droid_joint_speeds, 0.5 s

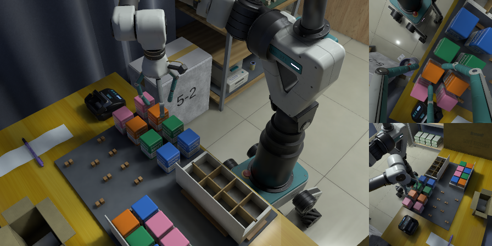R joints 122 68 -99 129 -79 92 -128, 397 -224 99, 0 0 -100, 99 17 -1, 68, tips 0 -41 199, 35 20 199, -35 20 199. Torso joints 185. Base. Camera 708 423 822, -35 -56 -75, -84 54 -1

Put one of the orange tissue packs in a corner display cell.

[-0.03, 0.01, -0.01, 0.00, -0.03, -0.02, 0.00, 0.61, 0.000, 0.000, 0.000, 0.000, 0.000, 0.000, 0.000, 0.000, 0.000, 0.000, 0.000, 0.000, 0.000]
